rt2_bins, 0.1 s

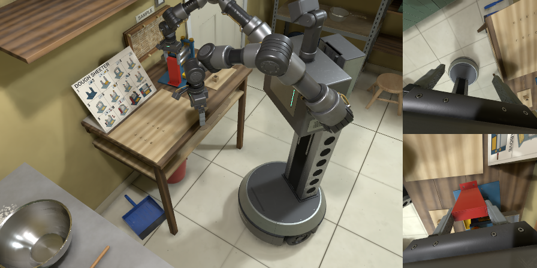R 485 -597 192, -1 0 -100, 70 -71 -1, 68. L 528 7 328, 0 0 -100, 0 -100 0, 110. Base. Camera 772 918 1213, -18 -66 -73, -95 32 -5

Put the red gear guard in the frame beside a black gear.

0 131 122 128 128 128 128 121 128 128 128 128 128 128 0 128 128 128
